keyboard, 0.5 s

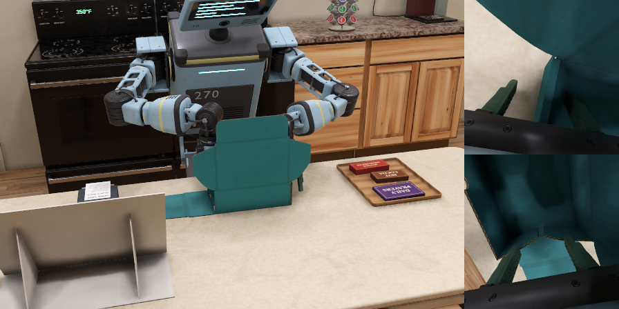R -80 733 1478, 1 100 0, 20 0 -98, 72. L 158 786 1490, 9 90 -42, -98 0 -20, 79. Base. Camera 1559, -1 40 91, 100 3 0

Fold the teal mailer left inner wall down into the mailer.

L> a1 x49
